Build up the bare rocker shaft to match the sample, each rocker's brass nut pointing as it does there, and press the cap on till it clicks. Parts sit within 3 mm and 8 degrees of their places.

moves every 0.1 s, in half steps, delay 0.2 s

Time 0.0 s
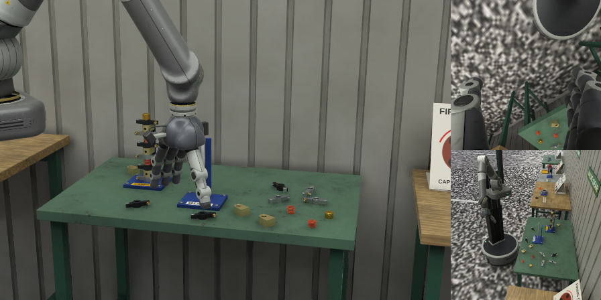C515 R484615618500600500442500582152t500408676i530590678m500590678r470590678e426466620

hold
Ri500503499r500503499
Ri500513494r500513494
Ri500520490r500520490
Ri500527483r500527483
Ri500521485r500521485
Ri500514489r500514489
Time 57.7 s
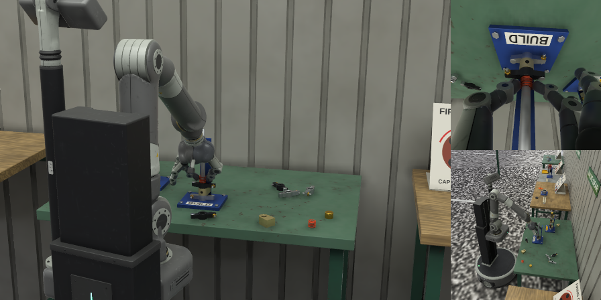C515 R487654762511583554402500521021t500478676i530594676m500522678r470594677e455544643

Rt500489500i500519490m500509500r500517491
R500494497i500518490r500518489
R499480484i500516490r500515490
R504466466496500501500i500512491r500514490
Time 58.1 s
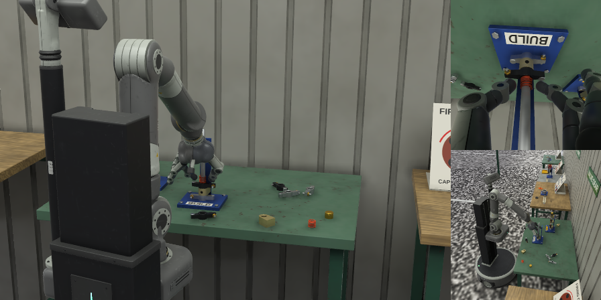C515 R487654762511583554402500520038t500468676i530607670m500530678r470606671e455544643

R525462445486498502500i500510492r500511491
R554466432477496505500t500499500
R582476433473496506500i500504497
R600486444474496504500
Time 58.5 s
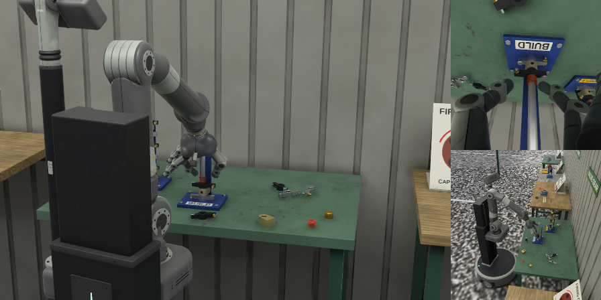C515 R490647752510587549402500519044t500466676i530622659m500533678r470622659e451544636

R614494464477500505500r500501499
R620500486481502503500
R621508511484504501500
R617514531487508501500
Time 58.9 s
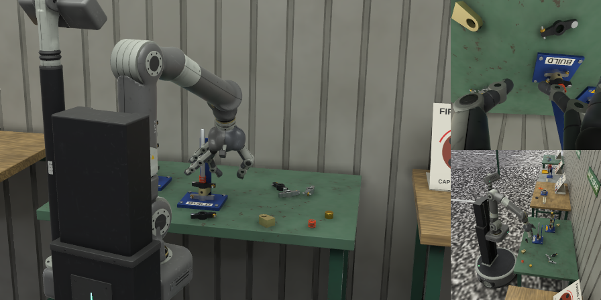C515 R515644742505594533402499517044t500465676i530625657m500533678r470624657e459544643

R610518549493510501500
R605522559496510498500
R597524568497512497500
R590526575499512499500
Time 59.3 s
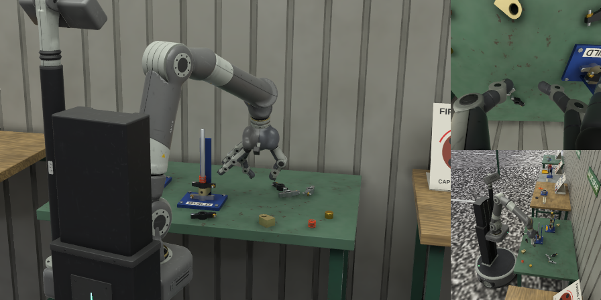C515 R540648751506596526403499524044t500465676i530625657m500533678r470624657e476549662

R587528581500512500500
R582530585501514499500
R578530589503514497500
R571532590503512497500
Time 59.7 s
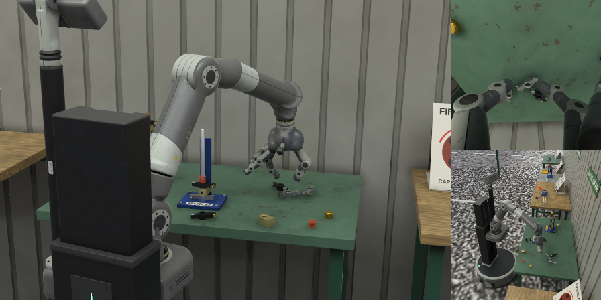C515 R557653765507597523405499532044t500465676i530625657m500533678r470624657e488557676

R565532584503512497500
R555530575503512497500
R537522556503508497500
R521516535503504497500
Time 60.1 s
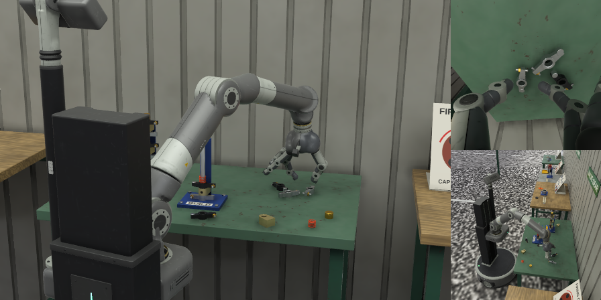C515 R573660784509597523409499541044t500465676i530625657m500533678r470624657e501575693

R509506516
hold
hold
hold
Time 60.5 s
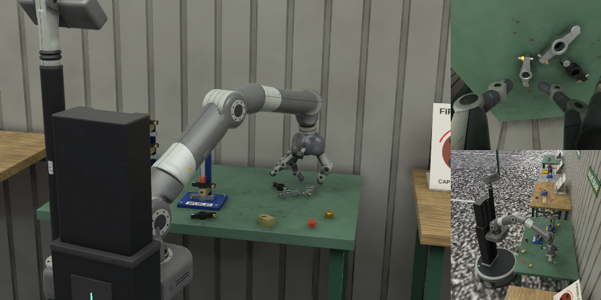C515 R577663790511597523410500543044t500465676i530625657m500533678r470624657e506585700

R500516503t500506500m500495500
R498530504
R499536501m500495500
R499530501t500506500m500495500
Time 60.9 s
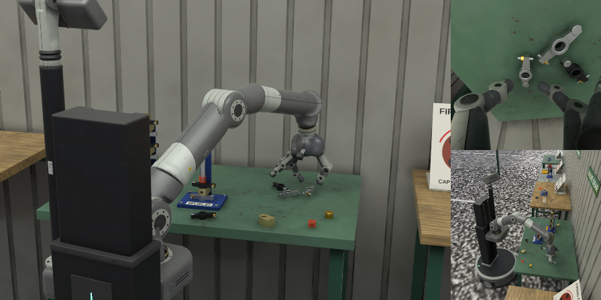C515 R577666790511597524410500543038t500469676i530625657m500530678r470624657e506585700

R500522500t500506500m500495500
R500516500t500506500m500495500
Rt500500499m500495500
R500502500t500499500m500495500
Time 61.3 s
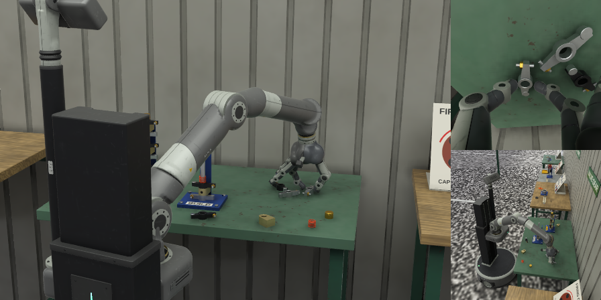C515 R577671790511597524410500543027t500474676i530625657m500525678r470624657e506586700

Rt500504499m500496499r500499501
Rt500509498i500496503m500492497r500495504
Rt500512497i500492507m500487495r500493506
Ri500493506r500492506
Rt500511497i500492506m500486495r500492506
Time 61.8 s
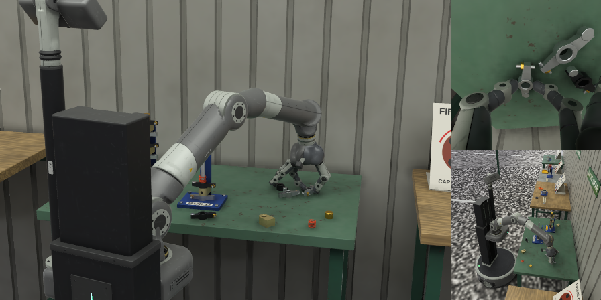C515 R577671790511597524410500543023t500476676i530622659m500522678r470622659e506586700

Rt500510497i500492506r500492506
R500496500499502499500i500492506r500492505
R500478497499514499500i500492505r500492505
R499458493500530500500i500494504r500492505
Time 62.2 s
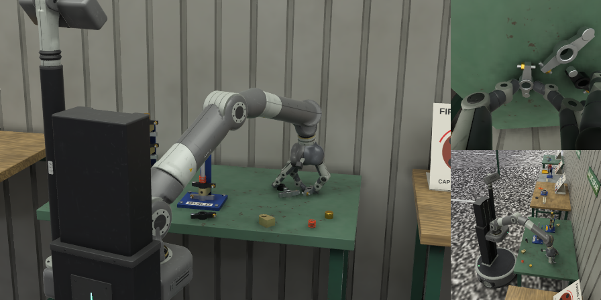C515 R577671790511597524410500543022t500477676i530614666m500522678r470613666e506586700

R498454480500550500500r500492505
R503464468500566500500i500496502r500492504
R507486448500572500500i500497502r500491504
R512506433499574499500
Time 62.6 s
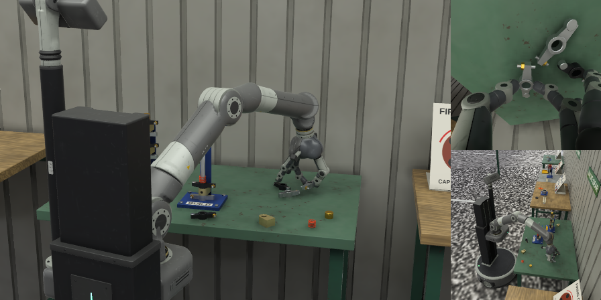C515 R577665788516597520422500563022t500477676i530607671m500522678r470603672e502582701

R513520428497570500500i500497501m500485495r500496502
R512526433499562501500i500499500
R511526444500548500500i500499500
R506522459499532499500i500496502
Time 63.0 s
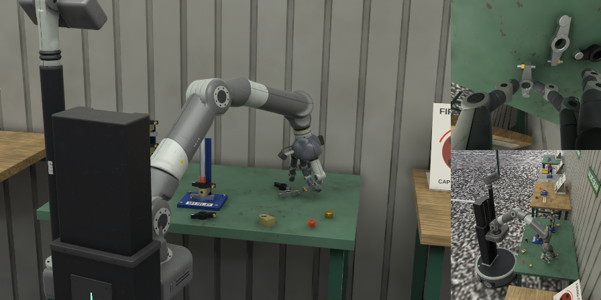C515 R579665775525597509467500594022t500477676i530603673m500522678r470595676e494577700

R502518479497516500500
R500514494
hold
Ri500498501
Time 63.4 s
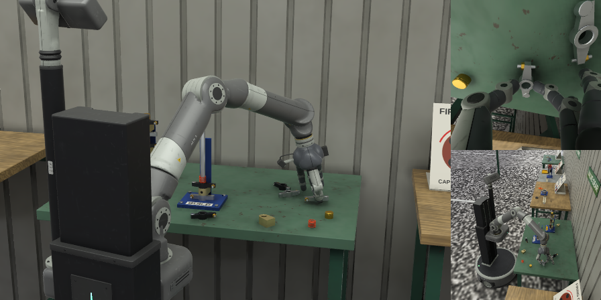C515 R581670765526597502493500600022t500477676i530599675m500522678r470594676e492576701

hold
hold
R500502500t500507498m500489496
Rt500502499m500496499
R500502500t500499500i500501500m500501500
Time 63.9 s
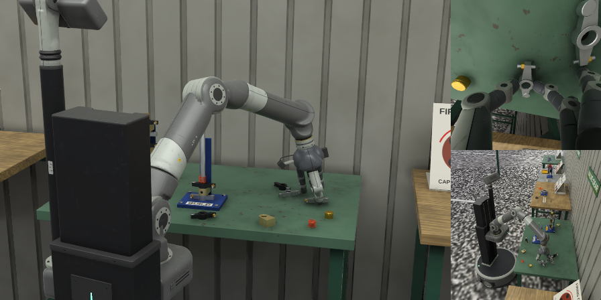C515 R581671765526597501493501600022t500477676i530597676m500522678r470594676e492577701

Rt500498500m500502500
Rt500497500m500503500
R500500500t500496500m500504500
Rt500488500i500514491m500510500r500514493
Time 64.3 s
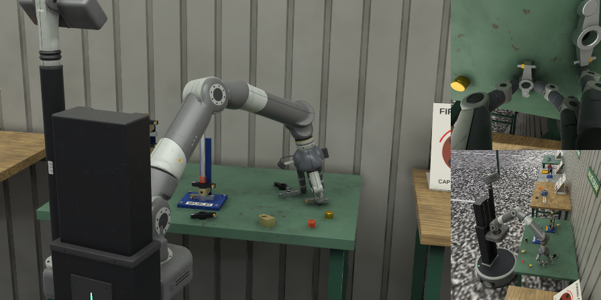C515 R581671765526597501493501600026t500475676i530598676m500524678r470594676e492577701

R497496500t500495500i500517489m500504500r500517491
R486480499501500501500t500489500i500516490m500510500r500517490
R478464496501492504500t500484500i500514489m500515500r500515489
R478458493498472510500t500477500i500510492m500523500r500513491
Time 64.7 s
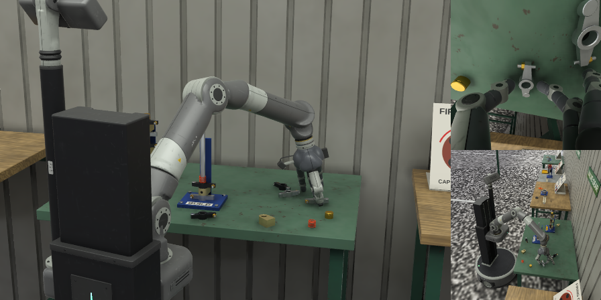C515 R581671765526597501493501600041t500467676i530608669m500531678r470605671e492577701

R485462492495452515500t500478500i500507494m500521500r500509493
R496474493495440515500r500506496
R504484496497434511500i500502498m500507499
R509492498497432508500
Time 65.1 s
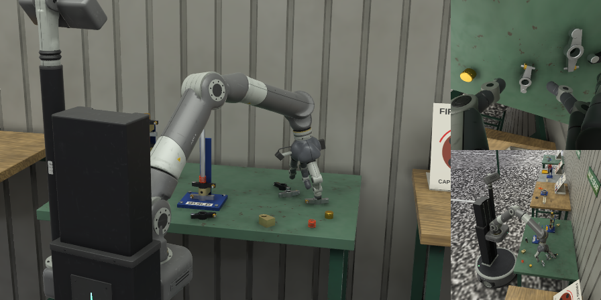C515 R576663764519598505473500596082t500447677i530623659m500552679r470622659e493572695

R509498498497432506500r500501499
R510500499496432504500
R510502502496430504500
R510504502494430503500
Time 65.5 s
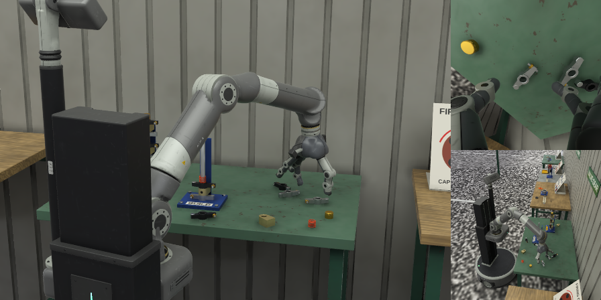C515 R577660763509599509428500570096t500440676i530624657m500559678r470624657e500573691

R510506499493434501500
R508506500491442502500
R508508503490450504500
R507510505490464501500
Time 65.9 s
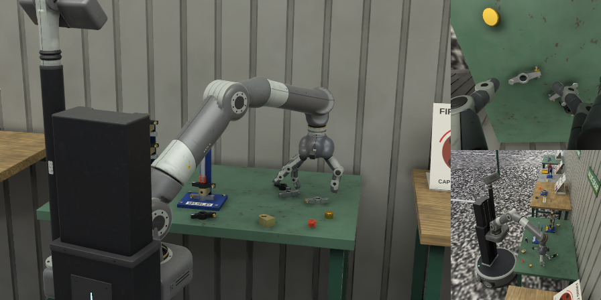C515 R579661763502600507403501524096t500440676i530624657m500559678r470624657e508577690

R503508503492478500500
R500502503496490498500
hold
R500500500500500500500
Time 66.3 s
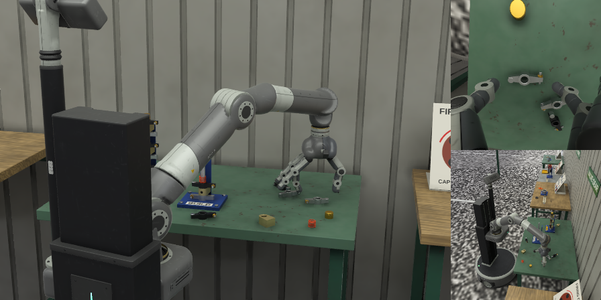C515 R580663764500600501400500494096t500440676i530624657m500559678r470624657e511584694

hold
hold
R499514501500502500500t500505499m500495500
R497530506500504500500
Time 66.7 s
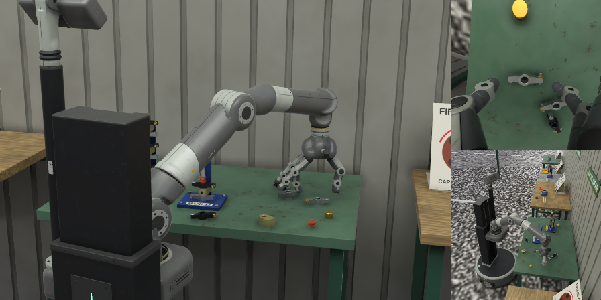C515 R581663764500600500400500493096t500440676i530624657m500559678r470624657e512584694

R497536506t500504500m500495500
R499532501m500495500
R499524499t500501500m500495500
R500516500t500504500m500495500
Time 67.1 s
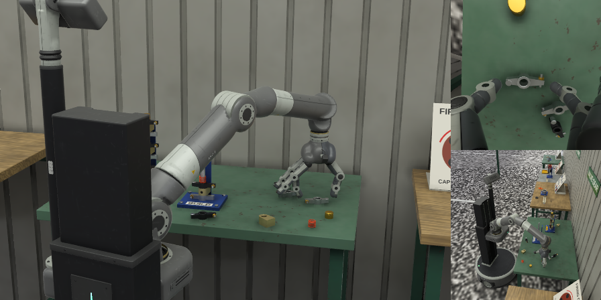C515 R580668765500600500400500495088t500444676i530625657m500555678r470624657e512586695

R500506500m500495500
Rt500505500m500495500
Rt500499500m500495500
R500500500t500499500m500499500
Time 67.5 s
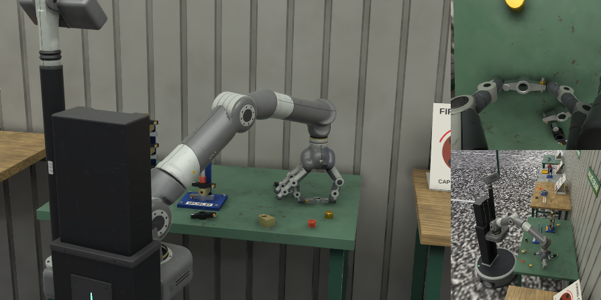C515 R580672765500600500400500495079t500446676i530625657m500548678r470624657e512586695

Rt500503500i500499501m500496500r500499501
Rt500507500i500494505m500491499r500494505
Rt500509499i500493506m500487498r500493506
Ri500492506r500492506
R500496500t500509499i500492506m500487498r500492506
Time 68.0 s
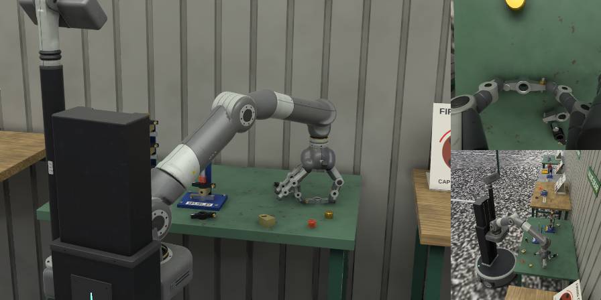C515 R580672765500600500400500495075t500448676i530621660m500546678r470621660e512586695

R493478501i500492506r500492506
R483452502i500492505r500492505
R463428501500502500500i500492505r500492505
R445412502500506500500i500492505r500492505
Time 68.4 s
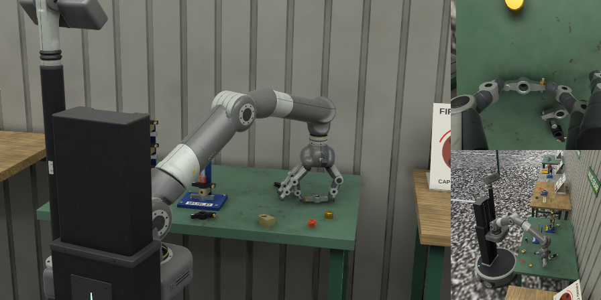C515 R578667765500600500400500495074t500448676i530610668m500546678r470610668e511584694

R431406501500508500500i500492505r500492505
R423408502500508500500i500492504r500492504
R421412499499508501500i500493503r500493504
R417412497499508501500i500494503r500494503
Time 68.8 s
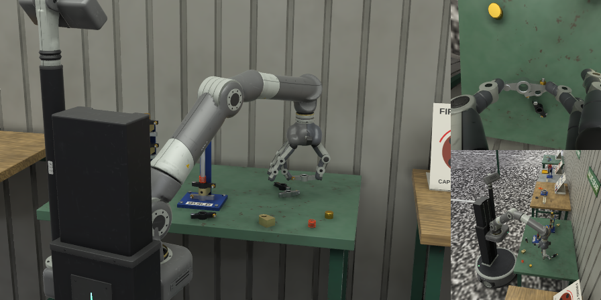C515 R564647765501600501400501500074t500448676i530601674m500546678r470601674e500572690

R415414496499506501500
R414416495499506501500
R413420493499508501500
R410422493499508501500
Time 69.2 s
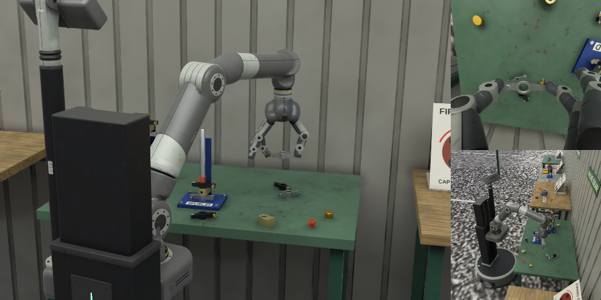C515 R548631765501600501400501505074t500448676i530595676m500546678r470595676e491564685

R407422493499508501500
R404426493499508501500
R401434492499508501500
R398442495499508501500
